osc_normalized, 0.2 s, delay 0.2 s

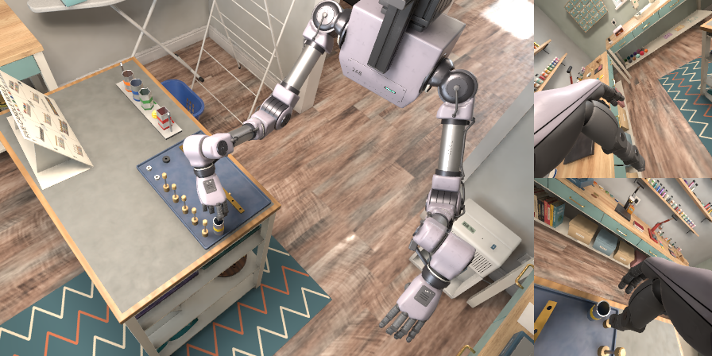R 623 -177 164, 1 0 -100, 42 91 0, 48, tips 15 16 124, 23 79 125, 5 79 125, -11 40 66, -27 38 60. L 592 425 292, 0 0 -100, -100 0 0, 96, tips 15 12 123, 26 -105 124, 5 -106 125, -16 -106 122, -40 -102 103. Base. Camera 1098 284 1292, -49 -30 -82, -63 78 9

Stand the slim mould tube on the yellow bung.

[0.001, 0.004, -0.034, 0.000, 0.000, 0.000, 0.00, 0.000, 0.000, 0.000, 0.000, 0.000, 0.000, 0.000, 0.000, 0.000, 0.000, 0.000, 0.000, 0.000, 0.000, 0.000, 0.000, 0.000, 0.000, 0.000, 0.000, 0.000, -1.00, 0.000, 0.000, 0.000, 0.000, 0.000, 0.000, 0.000, 0.000, 0.000, 0.000, 0.000, 0.000, 0.000, 0.000, 0.000, 0.000, 0.000, 0.000]
